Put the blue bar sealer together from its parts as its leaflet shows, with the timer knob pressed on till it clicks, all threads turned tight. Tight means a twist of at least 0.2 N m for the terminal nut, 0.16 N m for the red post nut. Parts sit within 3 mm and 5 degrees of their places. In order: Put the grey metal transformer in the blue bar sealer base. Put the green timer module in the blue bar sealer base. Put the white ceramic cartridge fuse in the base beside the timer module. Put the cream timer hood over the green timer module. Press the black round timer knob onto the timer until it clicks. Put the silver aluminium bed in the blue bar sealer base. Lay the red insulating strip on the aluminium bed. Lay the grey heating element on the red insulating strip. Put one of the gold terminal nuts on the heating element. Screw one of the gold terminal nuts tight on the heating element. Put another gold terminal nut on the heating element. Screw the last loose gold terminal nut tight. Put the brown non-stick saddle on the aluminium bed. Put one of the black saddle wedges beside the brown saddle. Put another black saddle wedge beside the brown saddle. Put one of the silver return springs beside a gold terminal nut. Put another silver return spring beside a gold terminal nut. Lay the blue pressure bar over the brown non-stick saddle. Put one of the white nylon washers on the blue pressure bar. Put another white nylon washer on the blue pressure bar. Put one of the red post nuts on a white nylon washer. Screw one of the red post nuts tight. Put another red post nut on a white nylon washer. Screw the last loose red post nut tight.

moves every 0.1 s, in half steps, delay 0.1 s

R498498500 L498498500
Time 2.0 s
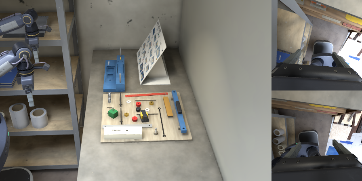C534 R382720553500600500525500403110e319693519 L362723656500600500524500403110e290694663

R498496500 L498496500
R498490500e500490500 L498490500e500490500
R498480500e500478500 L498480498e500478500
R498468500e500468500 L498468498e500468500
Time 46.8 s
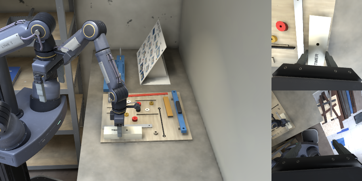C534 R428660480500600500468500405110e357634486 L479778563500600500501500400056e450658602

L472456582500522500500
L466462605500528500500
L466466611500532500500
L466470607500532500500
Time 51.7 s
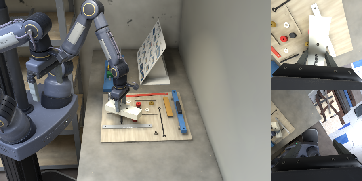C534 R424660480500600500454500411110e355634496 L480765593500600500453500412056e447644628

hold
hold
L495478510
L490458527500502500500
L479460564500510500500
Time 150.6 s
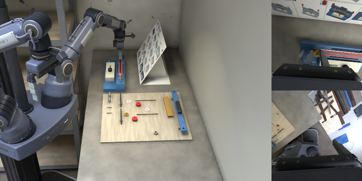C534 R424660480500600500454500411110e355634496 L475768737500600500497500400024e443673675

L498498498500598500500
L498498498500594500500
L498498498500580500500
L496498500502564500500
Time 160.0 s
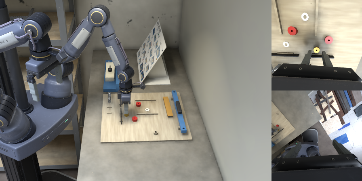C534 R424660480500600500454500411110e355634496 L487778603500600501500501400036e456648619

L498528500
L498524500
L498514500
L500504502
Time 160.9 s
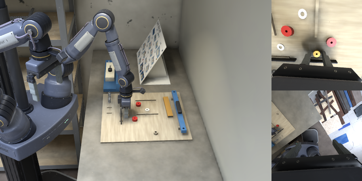C534 R424660480500600500454500411110e355634496 L487784603500600501500501400036e461653617

hold
hold
hold
hold
L498498500500500500490
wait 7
L498498502
hold
L498500502
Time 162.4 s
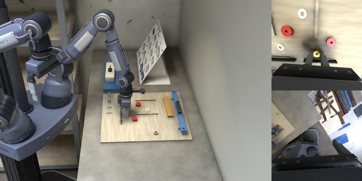C534 R424660480500600500454500411110e355634496 L487784603500600501500501400022e461653617

hold
hold
L501476510500494498500
L500454524500484498500
L502454548498450500500
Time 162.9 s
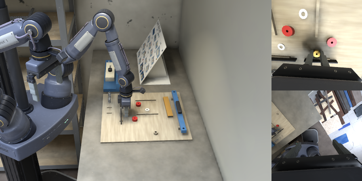C534 R424660480500600500454500411110e355634496 L487783604500600501501501400022e460652618

L503468572498414500500e471482536
L506480578500394500500e480488528
L503484572500390500500e485490513
L503484568500388500500
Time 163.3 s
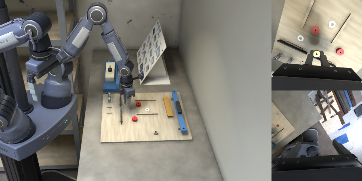C534 R424660480500600500454500411110e355634496 L488775616500600500552500415022e453647624

L503484566500390500500
L503484568500390500500
L503484566500392500500
L503484566500392500500
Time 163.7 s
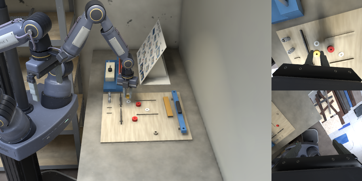C534 R424660480500600500454500411110e355634496 L489772631500600500598500481022e451645625

L503484566500388500500
L501486566500388500500
L499486568500388500500
L499484568502390500500
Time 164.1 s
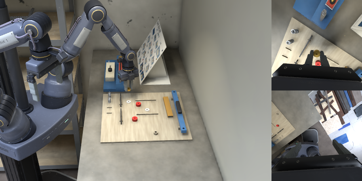C534 R424660480500600500454500411110e355634496 L489769645500600499581500558022e451645625

L495484567502392500500
L491484567500390500500e512508499
L487484567500388498500
L483484563500390500500
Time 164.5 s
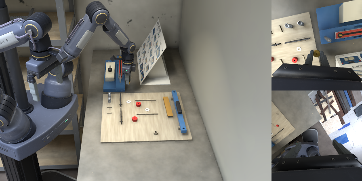C534 R424660480500600500454500411110e355634496 L488766659500600500513500599022e454647624

L474482562500390500500
L458482559500394500500
L448486558500400500500e519516491
L453502544500432500500e531526488
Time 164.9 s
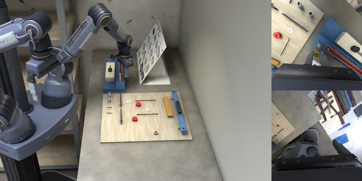C534 R424660480500600500454500411110e355634496 L483763672501600500437500578022e456649623

L472518526502470500500e534530494
L485516513e522520498
L492506505500498500500
hold
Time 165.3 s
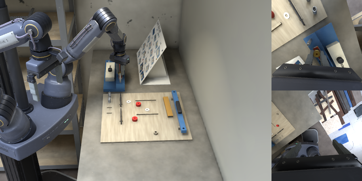C534 R425660480500600500454500411110e355633496 L476765679500600500416500554022e462654622

L498496498500500500500
hold
hold
L498500500
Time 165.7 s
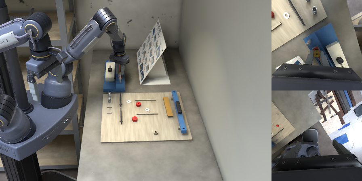C534 R424660480500600500454500411110e355633496 L476765679500600500416500554022e462654622

L498502500
L498504500
L498508500
L498510500
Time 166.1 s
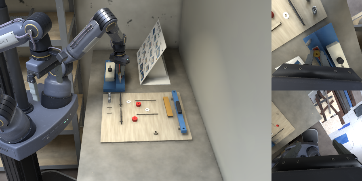C534 R424660480500600500454500411110e355633496 L476765679500600500416500554022e462654622

L498508500
L498506500
L498504498498500500500
hold
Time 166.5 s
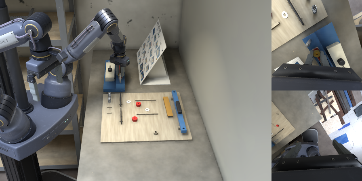C534 R424660480500600500454500411110e355633496 L476767679500600500416500554022e463656623

hold
L498502500500548500500
L498502500500598500500
L498502500500620500500
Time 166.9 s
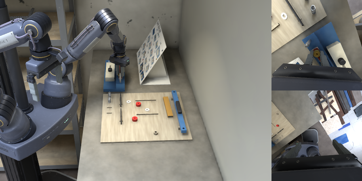C534 R424660480500600500454500411110e355633496 L476767679500600500423500563022e463655624

L498502500500618500500
L498502500500618500500
L498502500500622500500
L498502500500622500500
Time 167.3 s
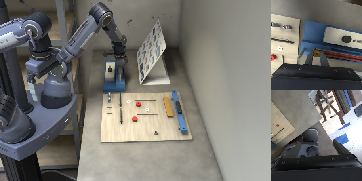C534 R424660480500600500454500411110e355633496 L476767679500600500498500600022e456651631

L498502500500620500500
L498502498500622500500
L498502498500618500500
L498502498500622500500
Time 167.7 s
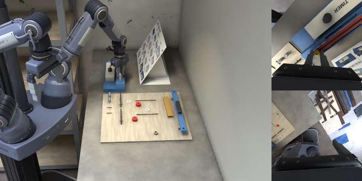C534 R424660480500600500454500411110e355633496 L476767679500600500576500566022e450648637

L498502498500622500500
L498502498498620500500
L498502498498620500500
L498502498500622500500
